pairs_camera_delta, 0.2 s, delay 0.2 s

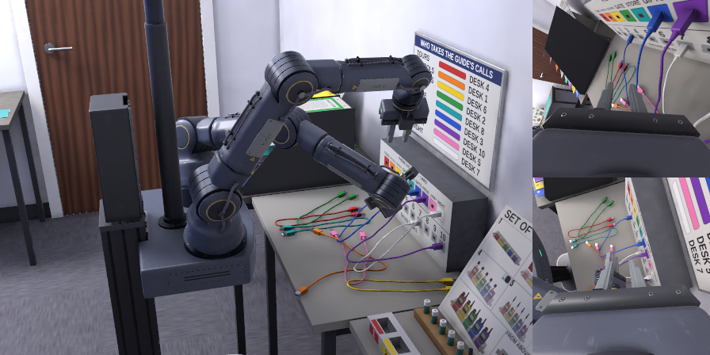R 338 -105 1646, 1 59 81, 100 -4 2, 28. L 302 57 1765, 0 11 99, 55 83 -9, 28. Base. Camera 938, -3 -91 -40

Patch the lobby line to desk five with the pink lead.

R: position x=-1 y=+1 z=+0 rotation rx=+0.2 ry=+0.0 rz=+0.2 | L: position x=-36 y=+16 z=+30 rotation rx=-11.6 ry=-12.7 rz=-22.9 | base forward=+0 left=+0 turn_left=+0.0
